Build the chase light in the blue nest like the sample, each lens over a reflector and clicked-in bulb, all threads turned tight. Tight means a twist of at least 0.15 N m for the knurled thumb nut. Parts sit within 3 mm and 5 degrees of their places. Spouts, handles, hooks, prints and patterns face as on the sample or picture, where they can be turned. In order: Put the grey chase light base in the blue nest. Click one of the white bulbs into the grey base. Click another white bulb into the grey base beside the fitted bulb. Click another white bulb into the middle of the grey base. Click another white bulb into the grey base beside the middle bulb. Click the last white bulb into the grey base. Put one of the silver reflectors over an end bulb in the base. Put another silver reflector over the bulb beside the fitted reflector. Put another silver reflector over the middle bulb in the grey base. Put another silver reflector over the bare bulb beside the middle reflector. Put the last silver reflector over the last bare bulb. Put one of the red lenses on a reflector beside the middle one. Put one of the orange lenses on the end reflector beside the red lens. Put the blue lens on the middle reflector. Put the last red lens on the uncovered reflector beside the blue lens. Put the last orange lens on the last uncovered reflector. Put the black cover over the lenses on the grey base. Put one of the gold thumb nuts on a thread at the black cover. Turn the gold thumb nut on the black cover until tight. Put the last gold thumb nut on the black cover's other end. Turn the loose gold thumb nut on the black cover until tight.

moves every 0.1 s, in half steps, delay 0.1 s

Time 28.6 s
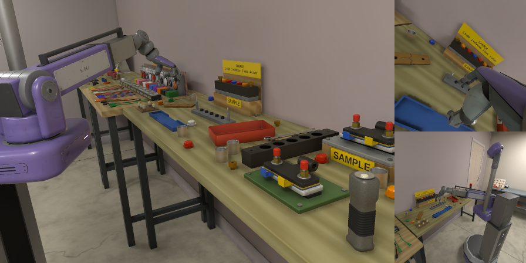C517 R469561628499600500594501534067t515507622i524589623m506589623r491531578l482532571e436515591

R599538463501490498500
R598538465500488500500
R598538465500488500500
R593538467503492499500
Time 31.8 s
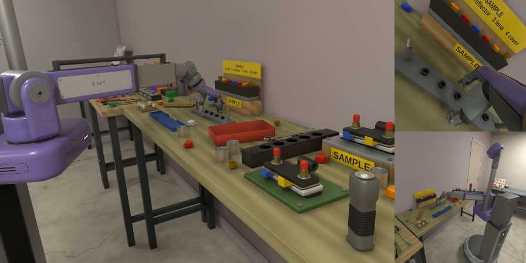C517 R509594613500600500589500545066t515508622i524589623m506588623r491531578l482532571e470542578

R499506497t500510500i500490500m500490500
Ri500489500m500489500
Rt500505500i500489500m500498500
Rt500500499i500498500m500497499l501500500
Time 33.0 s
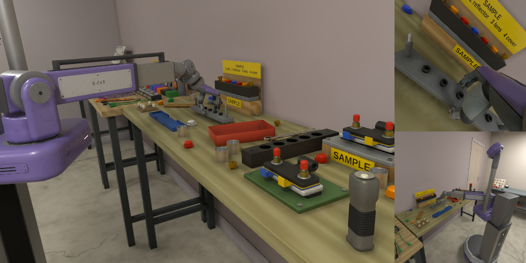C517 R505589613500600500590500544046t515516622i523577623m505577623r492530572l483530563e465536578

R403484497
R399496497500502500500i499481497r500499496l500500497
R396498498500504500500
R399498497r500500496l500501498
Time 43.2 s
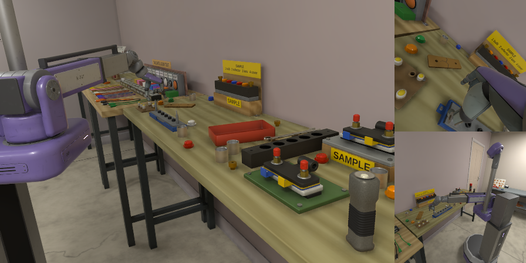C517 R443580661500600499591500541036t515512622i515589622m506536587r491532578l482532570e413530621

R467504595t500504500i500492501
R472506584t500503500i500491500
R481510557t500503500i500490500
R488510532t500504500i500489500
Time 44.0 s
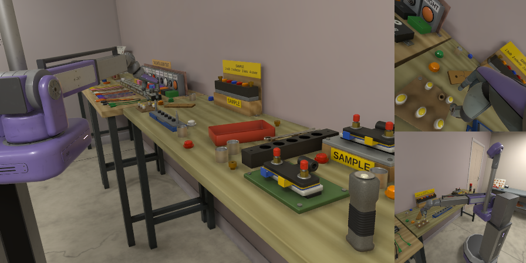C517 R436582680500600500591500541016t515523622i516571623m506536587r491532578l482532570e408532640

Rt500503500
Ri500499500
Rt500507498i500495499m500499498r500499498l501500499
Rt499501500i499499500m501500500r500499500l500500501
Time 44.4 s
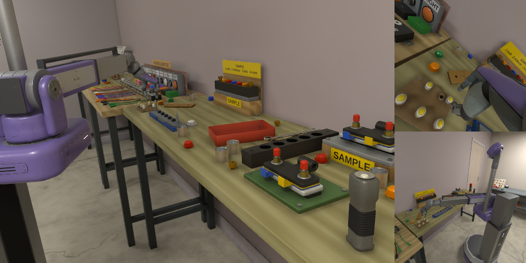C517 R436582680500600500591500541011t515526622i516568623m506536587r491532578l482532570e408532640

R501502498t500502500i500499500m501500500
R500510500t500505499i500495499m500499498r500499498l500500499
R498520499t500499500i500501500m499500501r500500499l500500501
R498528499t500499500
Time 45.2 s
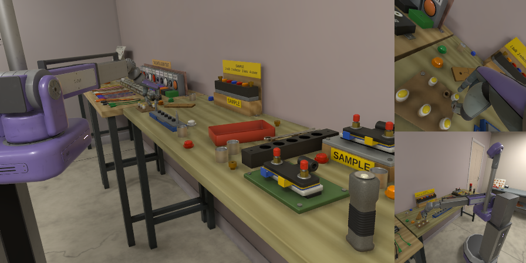C517 R436591680500600500591500541009t515528622i515567623m506536587r491532578l481532570e408539640

R501510498
Rt500504501i500497500
Rt500505500i500496500
Rt500506499i501495499
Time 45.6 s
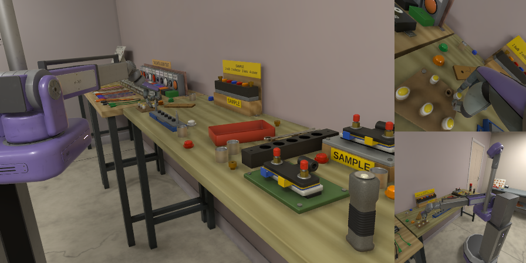C517 R436592680500600500591500541003t515532623i515565623m506536587r491532578l481532571e408541640

Ri501495499
Rt500501499i500499500
Rt501506497i501494499m500499498r500499498l501500499
R501492498t501511496i501489498m501498496r500499496l502499496
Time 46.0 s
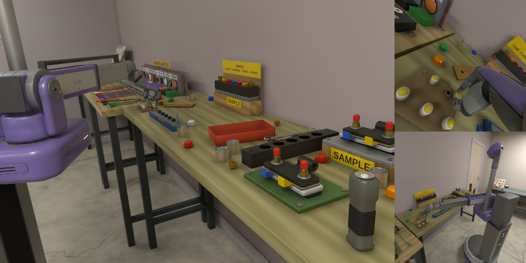C517 R436592680500600500591500541000t515534622i516563622m506536587r491532578l482532570e408541640

R502472496t502513495i502486496m501498496
R504452486m501498496r500499496l502499496
R511438459t502514495i502487496m500498496r500499496l502500496
R518436429499502502500i502487497m500498496r500499496l501500496
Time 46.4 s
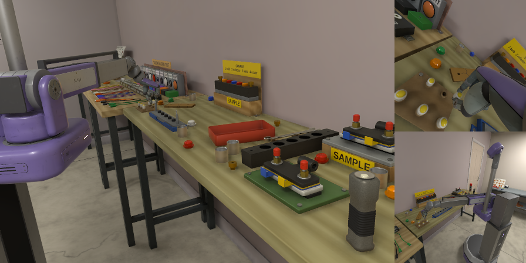C517 R437584677500600500591500541000t515535621i516561622m507533582r492530574l483531565e409534637

R525444408m500499496r500499496l501499496
R529454399m500499496r500499496l501499496
R529460395m500499496r500499496
R527464394m500499496r500499496l500500498
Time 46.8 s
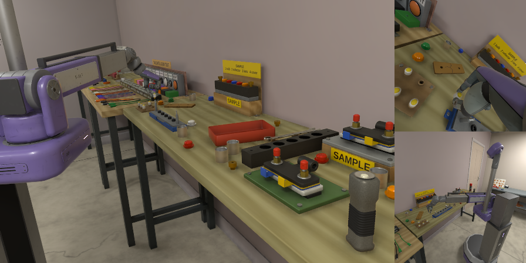C517 R442574657500600500591500540000t515535622i516561622m507532577r492529570l484530560e413525617

R529474395m500499496r500499496l500501498
R527494403
R522532425m500500497r500500496l500501499
R514562449
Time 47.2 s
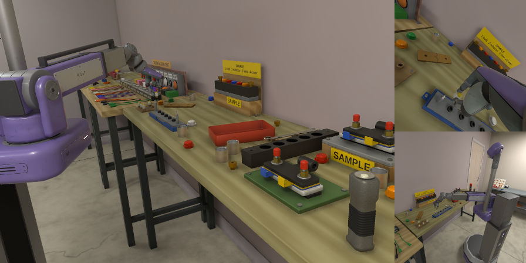C517 R447574637500600500591500540000t515535622i516561622m507531573r492528567l483531558e417525598

R507560475
R503542488m500501498r500500497
R502520496
hold
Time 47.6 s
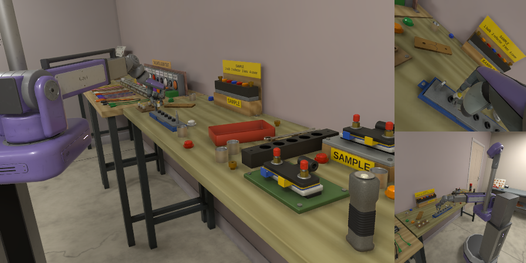C517 R448584634500600500592501540000t515535622i516561622m507532571r492528565l483531557e417533595

hold
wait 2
R498502499502500495500
R496506500502498490500
R496510498501498492500
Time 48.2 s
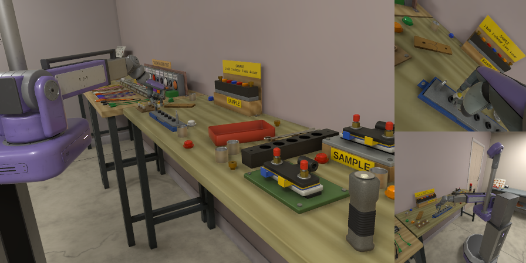C517 R448584634502600501591498540000t515535622i516561622m507532570r492528564l483531557e416534595

R501510498
R501510498
R501508498
R501504498
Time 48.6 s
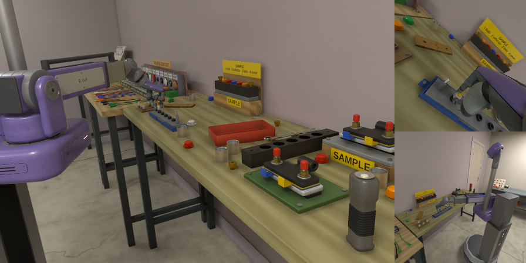C517 R448587635504600501591496541000t515535622i516561622m507532570r492528564l483531557e415537595

hold
hold
hold
R501506498t504523490i504478492m500500501r500501499l501500502
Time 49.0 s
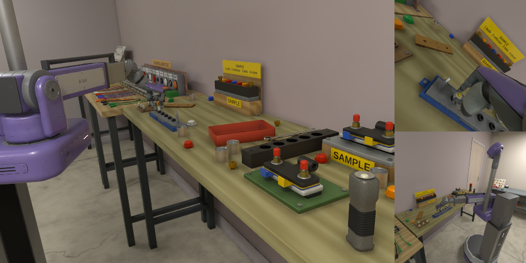C517 R448587635504600501591496541000t515535622i516561622m507532570r492528564l483531557e415537595

R499512497t506535481i507465484
R499514497t507538477i507461480l501500501
R501516498i505461479m500500499
Rt510537478
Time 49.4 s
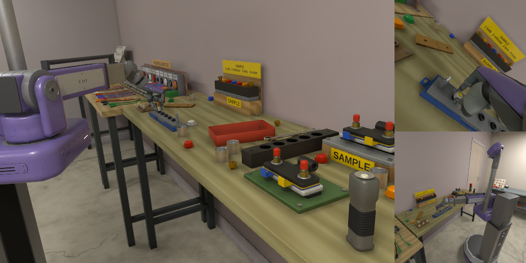C517 R448588635505600501591495541000t513537621i517561622m507532571r492529565l483531557e415538595

R502514496t508537478r499500498
hold
hold
R502518496t510540474i509457476
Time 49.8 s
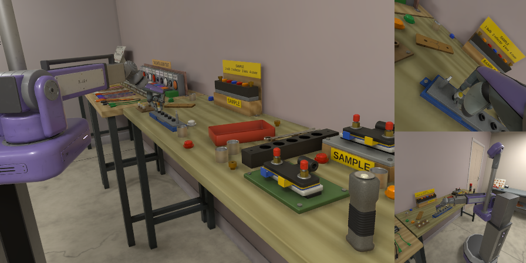C517 R448588635505600501591495541000t512537621i516561622m507532570r492529565l483531557e415538595

R502522496i509457475
Rl501500500
Ri509456475
hold
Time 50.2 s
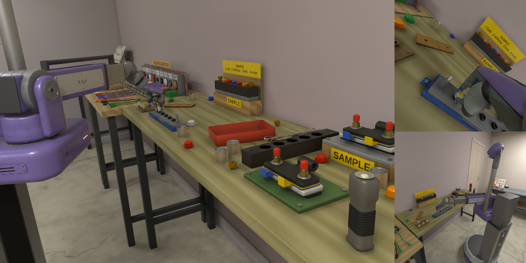C517 R448589635505600501591495541000t511538620i516561622m507532570r492529564l483531557e415539595

hold
R504510495
R504502495t507530484i506466485
R503502497t502511496i501488497r500500499l500500501
R503502497t500500499i500501500r500500501l500500501
R502502495t500500499r499500500l501500500
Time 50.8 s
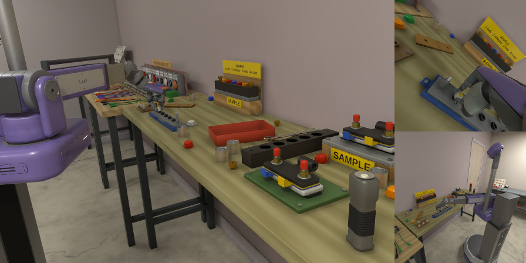C517 R448588635505600501591495541000t511536621i516561622m507532570r492529564l483531557e415538595

Ri500501500r500500499l501500500
R502500496t500501500i500501500r500500499
Rt500498500i499503501
R502496496t501493500i499506500m500500503r500500503l500500502
R502476496t503491501i499507501m500499507r499501505l500500505
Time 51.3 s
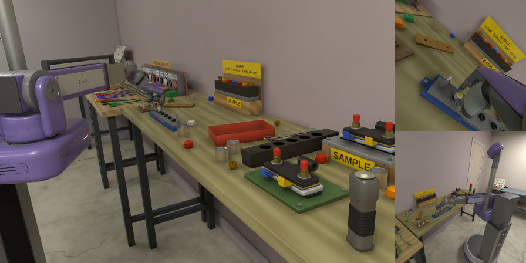C517 R448588635504600501591496541000t511534621i516565623m507532570r492529565l483531557e415538595

R500452500501500503500t503493501i499503500m500502510r499501505l499501510
R491430516500500504500t503498501i499500500m500502507l500500506
R482422531498498504500i500498500m500501504r500502505
R476446540499484502500m499501503r500502505l501500505
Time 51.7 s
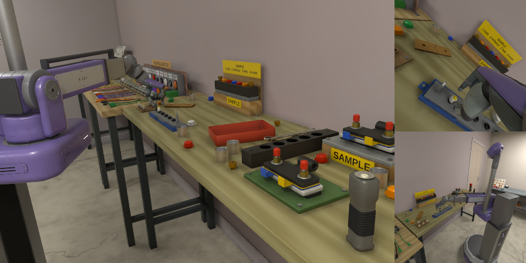C517 R447578637503600501591497541010t514527622i515569623m507534579r491530571l482531564e415527598

R476476540499470502500m499501503r500501503
R477496538498462504500m500501503r500501503
R479502539500460504500m500501503r500500502l500501502
R479504539501460503500m500501503l500501502
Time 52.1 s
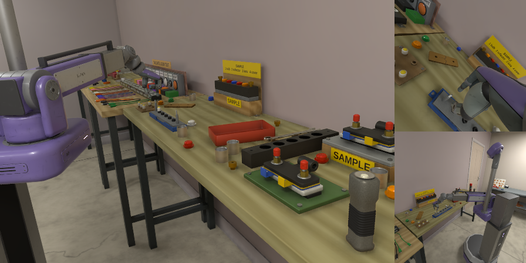C517 R442573645501600499580500560009t515528622i515568623m506534583r492531576l483531568e415524602

R478504536502460501500m500502504r500500501
R477506538502460501500l500501502
R478506536502460501500
R477506538500460500500
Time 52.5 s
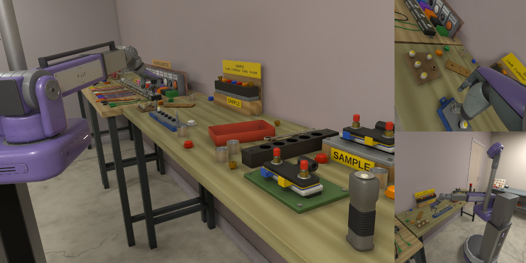C517 R437574654500600500560500580010t515527622i515568623m506536587r492532578l482532570e417525605

R477506538499460502500
R479506539501460503500
R479506537502460501500
R478506536502460501500
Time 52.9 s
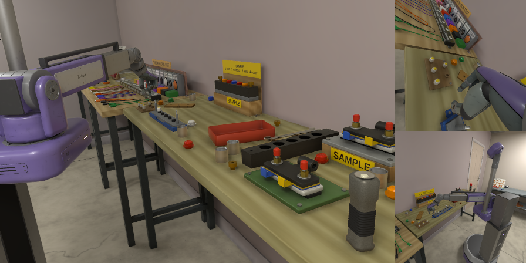C517 R432576662500600499535501594010t515527622i515568623m507536587r492532578l482532570e420527611

R478504536502460501500
R478504536502460501500
R479506539501460503500
R479506539499462502500
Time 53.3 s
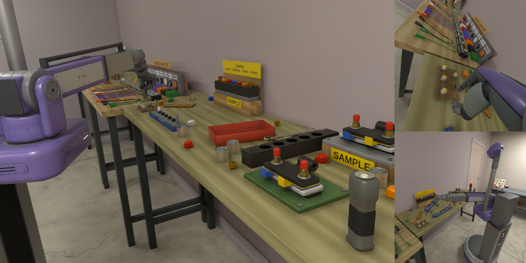C517 R427577670501600500506500600010t515527622i515568623m507536587r492532578l482532570e423528619

R479506539500462500500
R473508541502466501500
R473510543502472501500
R476514540500484500500
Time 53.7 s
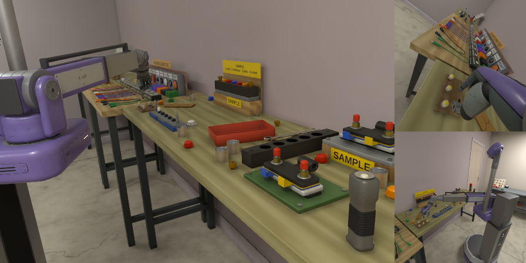C517 R422579679500600500481500598010t515527622i515568623m507536587r492532578l482532570e424530629

R482516531
R489508515
R496502505
hold
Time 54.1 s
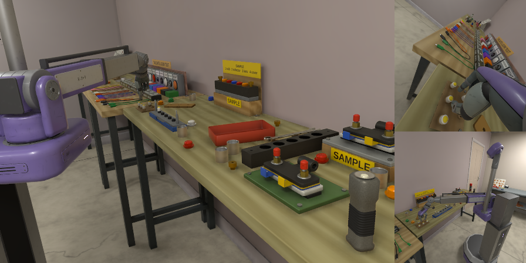C517 R419582685501600500476500597010t515527622i515568623m507536587r492532578l482532570e423532634

R501498498
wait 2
R499506497
R499518497
R499532497
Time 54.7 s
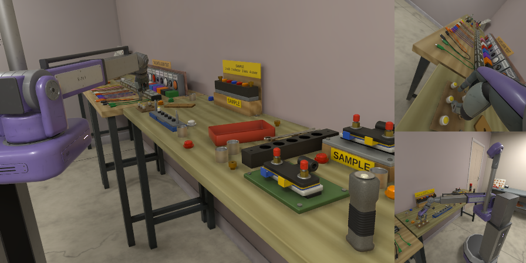C517 R419584685500600500476500597010t515527622i515568623m507536587r492532578l482532570e423533634

R501540498t500501500i500497499
R501534498t500504500i501494499
R501518498i500496499
Rt500504500i500501500
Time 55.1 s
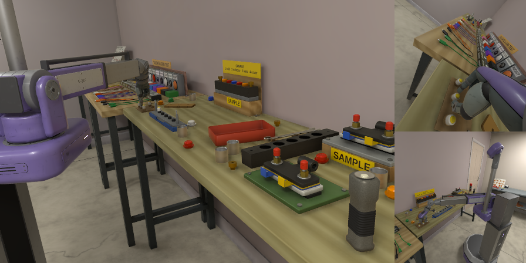C517 R419591685500600500476500597005t515530622i516563622m507536587r492532578l482532570e423539634

Rt500504500
Rt500504500
Rt500504500i500506501
Rt500504500
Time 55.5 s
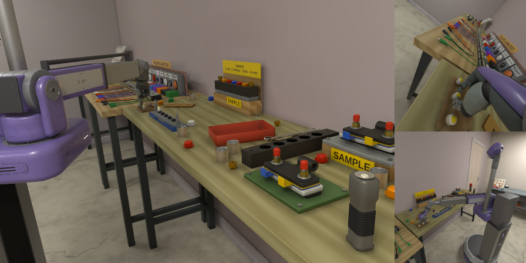C517 R419591685500600500476500597002t515535622i515568623m507536587r492532578l482532570e423539634

hold
Rt500499500i500499500
Rt500503498i500493499m500499499r500499498l500500499
Rt501508497i501488498m500498496r500499496l501500497
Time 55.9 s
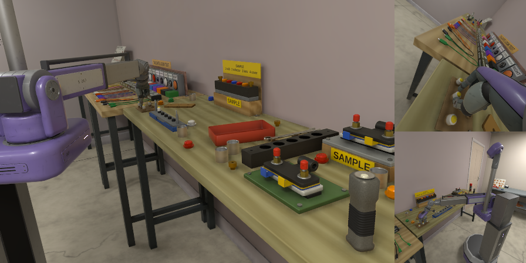C517 R419591685500600500476500597002t515536622i515569623m507536587r492532578l482532570e423539634

Rt501513495i501485497l502499496
Rm500498496r500499496l502499496
Rm500498496r500499496l502499496
Rm500498496r500499496l501499496
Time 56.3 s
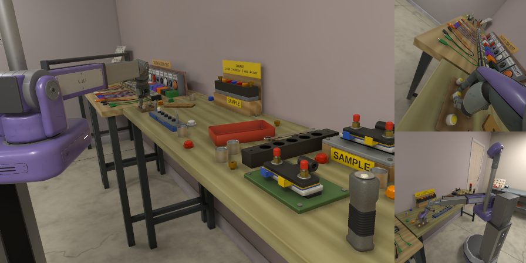C517 R419591685500600500476500597000t515538621i515565622m507534582r492530574l483531565e423539634

Rm500499496r500499496l501499496
R501484498m500499496r500499496l501500496
R502462496m500499496r500499496
R512446477500502500500i502489498m500499496r500499496l500500498
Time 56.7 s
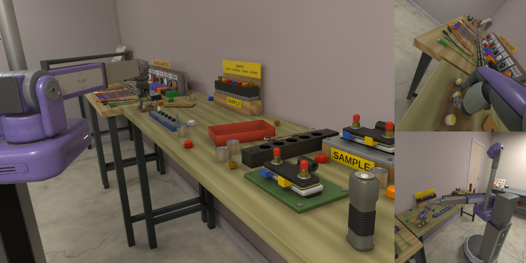C517 R419588685500600500476500597000t515538621i515565622m507533578r492529570l484530560e423537634

R525442452499508502500m500499496r500499496l500500498
R533452434501520503500m500499496r500500496
R538466429500532500500t502513496i502487497m500500496r500500496l500501499
R538476429500538500500
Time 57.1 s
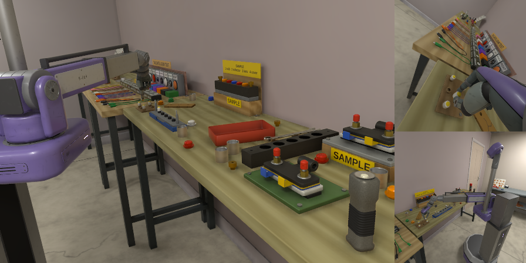C517 R425578673500600500489500599000t515538621i516564623m507532573r492529566l483530557e425528621

R537480431500540500500
R537480431500540500500i501488497m500500498r500500497
R538482434498538499500
R539482432498540499500
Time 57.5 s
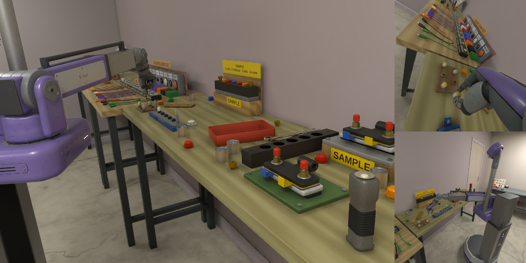C517 R433574659499600500518500598000t515538622i516565623m507532571r492528564l483531557e424525607

R537482431499540497500
R537482431499540497500
R537482431498540499500
R537480431500540500500
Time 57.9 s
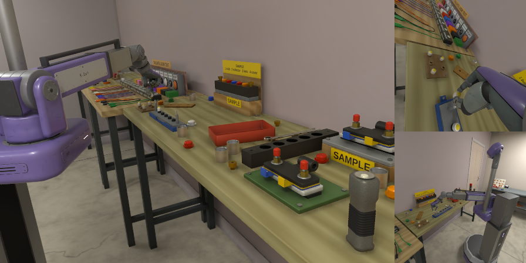C517 R440571645500600500545500589000t515538622i515565622m507532570r492528564l483531557e423523594

R539480432500540500500
R539488430498540499500
R538498427498536499500
R535524435498526499500
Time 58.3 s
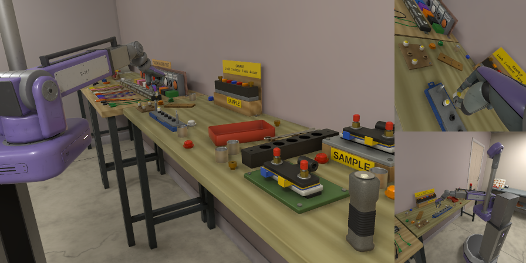C517 R448569631499600501568500574000t515538622i515565622m507532570r492528564l483531557e424521584

R531558444
R521570463
R508558482
R502534495
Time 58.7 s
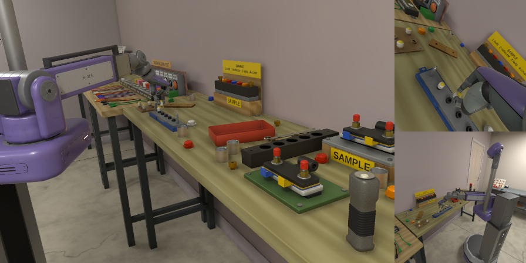C517 R453581623500600500572500570000t515538622i515565622m507532570r492528564l483531557e426531577

hold
R499500497
R499498497
hold
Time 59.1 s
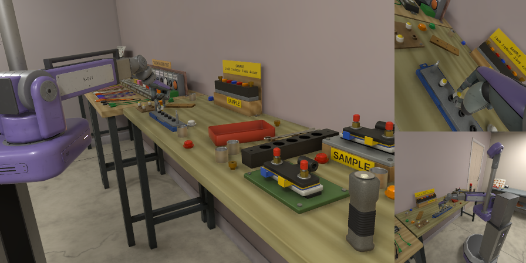C517 R453583623500600500572500570000t515538622i515565622m507532570r492528564l483531557e426532577

hold
R501500498503500499500
R499502497506500496500
R499504497506500496500
R499506497506500496500
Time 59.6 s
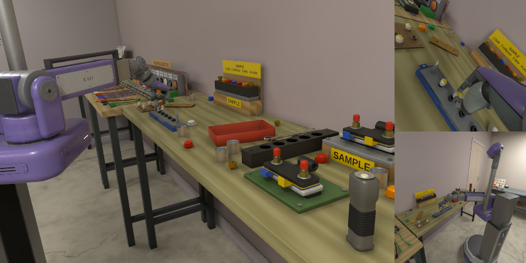C517 R453583623502600503571497570000t515538622i515565622m507532570r492528564l483531557e425534576

R501508498
R501508498
R501508498
R501508498
